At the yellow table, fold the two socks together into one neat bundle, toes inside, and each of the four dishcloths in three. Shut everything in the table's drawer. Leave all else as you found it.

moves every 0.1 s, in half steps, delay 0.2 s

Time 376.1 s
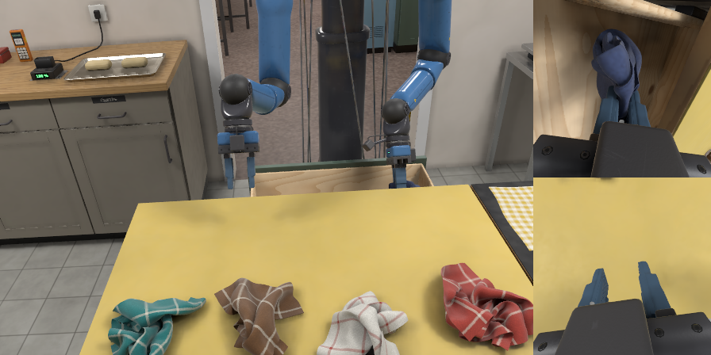C533 R471659483499587450400500501040e493640582 L579700525500584446499446416014e623636622

L500504496496500500500
L500510490492500500500
L500516484490500500500
L500520480490500500500
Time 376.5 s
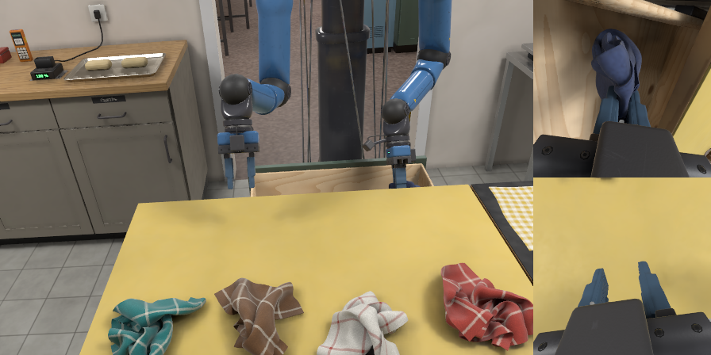C533 R471659483499587450400500501040e493640582 L579701525500583445499445417014e624636622

L500522480490500500500
L500522480490500500500
L500522480492500500500
L500522480494500500500
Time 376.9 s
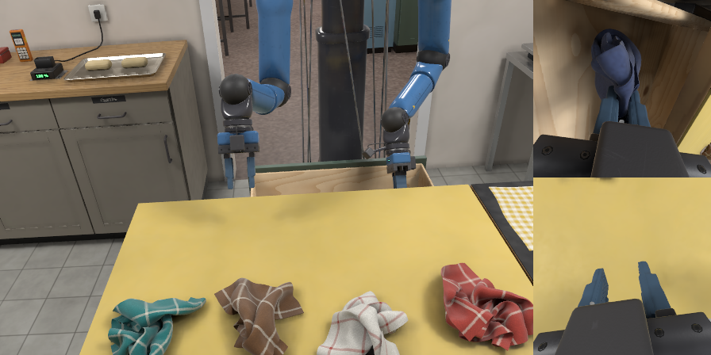C533 R471659483499587450400500501040e493640582 L579706520500578438499438422014e622637620

L500522478494500502500
L500522476494500500500
L502522480496500500500
L500522484
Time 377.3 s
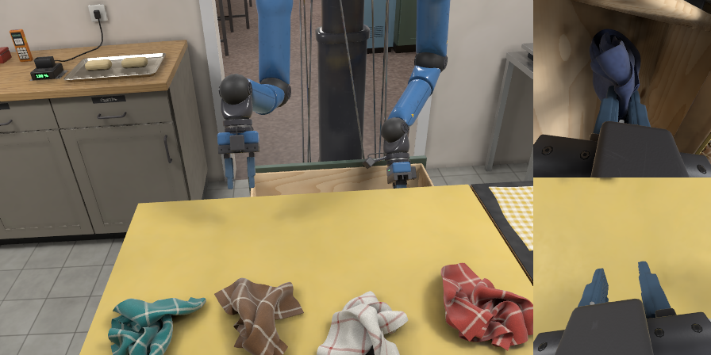C533 R471659483499587450400500501040e493640582 L578711515499575434499434425014e619639617

L500524492
L500526500502500500500
L500528506504500500500
L500528508508500500500
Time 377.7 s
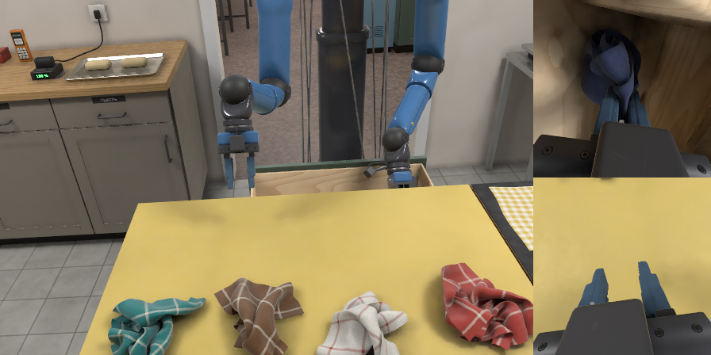C533 R471659483499587450400500501040e493640582 L578716513499575433499433425014e617639614

L500522508508500500500
L500516508506500500500
hold
hold
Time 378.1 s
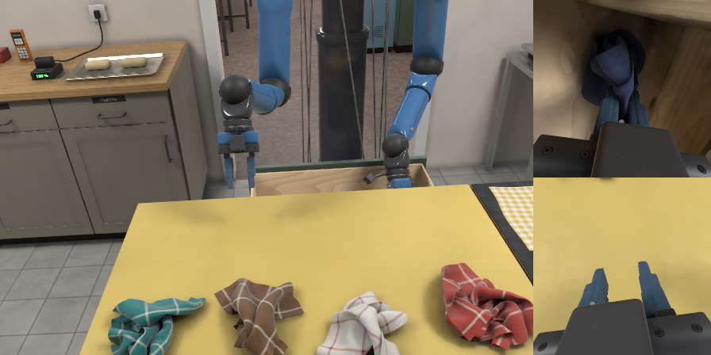C533 R471659483499587450400500501040e493640582 L579722514499578437499437422014e615640612

hold
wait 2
L500492500
L500482502498500500500
L500474502
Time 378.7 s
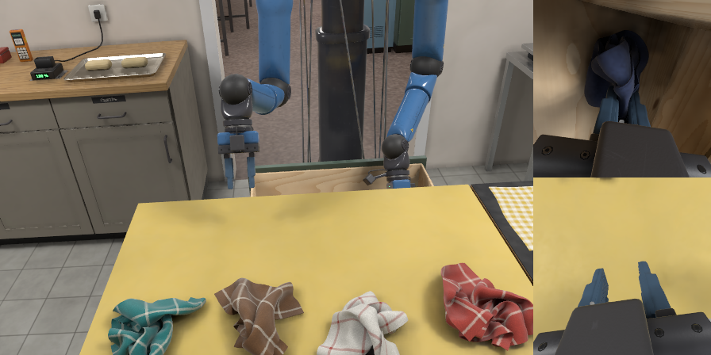C533 R471659483499587450400500501040e493640582 L578723515499579438499438421014e615640612

L500468502498500500500
L502468502
L500470502
L500470506
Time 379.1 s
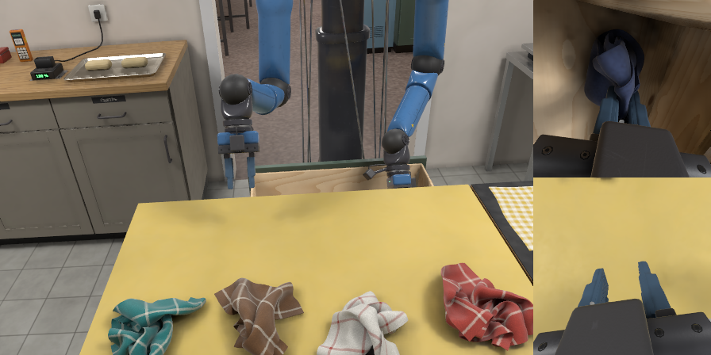C533 R471659483499587450400500501040e493640582 L578717515499578437499437422014e617639615

L500470510502500500500
L498472512504500500500
L498472516506502500500
L498474522508502500500
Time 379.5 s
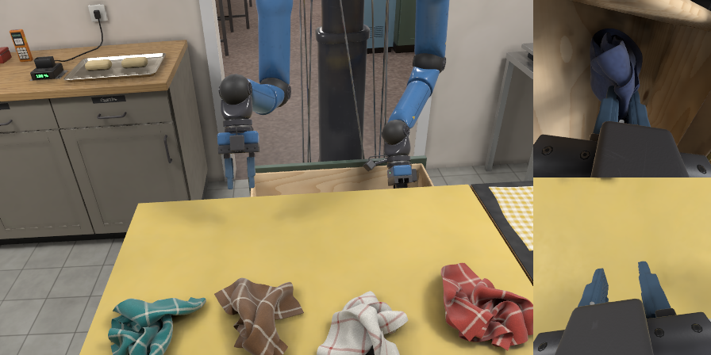C533 R471659483499587450400500501040e493640582 L579711516499578438499438422014e619638617

L498476524510502502500
L496476526512504502500
L496478528512504502500
L496484524510502500500
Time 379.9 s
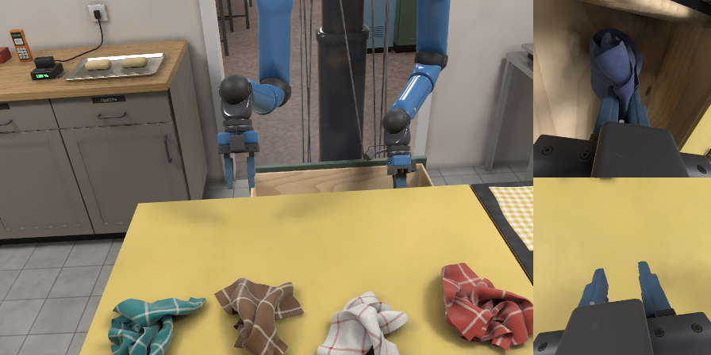C533 R471659483499587450400500501040e493640582 L578704522497583444498444417014e621637621

L498488516508502500500
L498494508
L500498502502500500500
hold
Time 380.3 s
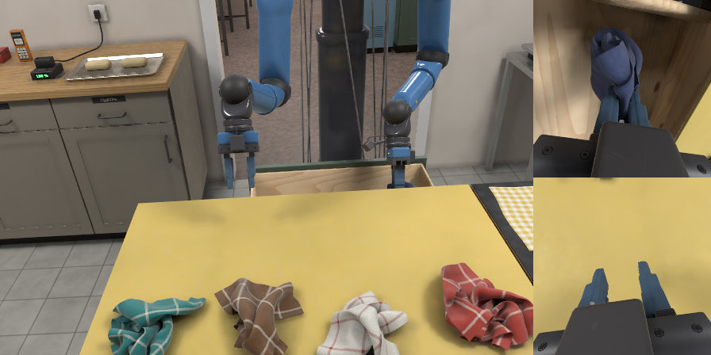C533 R471659483499587450400500501040e493640582 L577701526496586449497449414014e622637622

L500500500
hold
hold
hold
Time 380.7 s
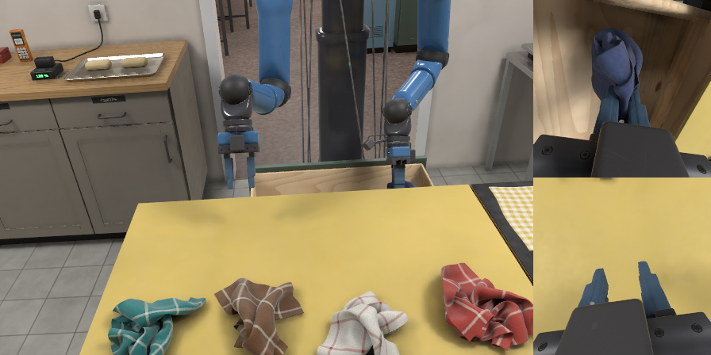C533 R471659483499587450400500501040e493640582 L577701526496586450497450414014e622637622

hold
hold
L490498504500506500500
L480494506500514500500
